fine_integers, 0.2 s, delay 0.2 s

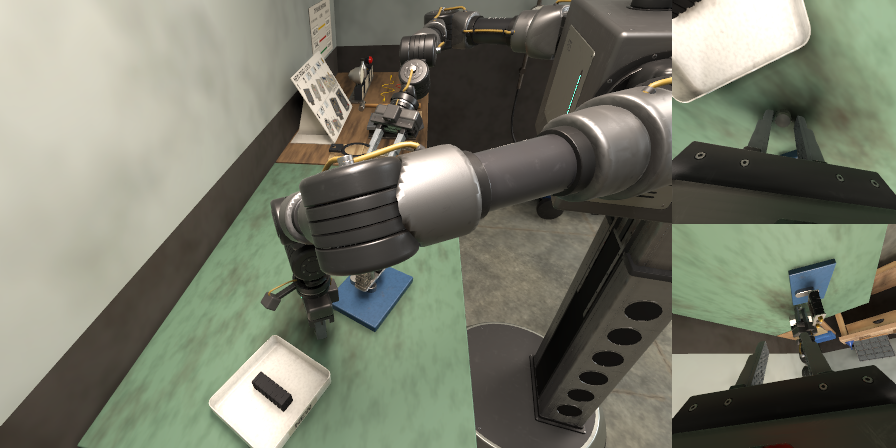R 471 -11 236, 23 73 -64, -95 30 0, 45. L 517 342 20, 0 0 -100, 58 -82 0, 30. Camera 299 743 640, 29 -73 -62, -94 -32 -7
47119,-1061,23613,-13909,19032,6485,4532,51741,34239,2008,-29923,-9530,-75,3047

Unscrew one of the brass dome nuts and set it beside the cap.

47111,-1043,23605,-13909,19032,6482,4532,51558,34162,8004,-31414,773,-61,2047
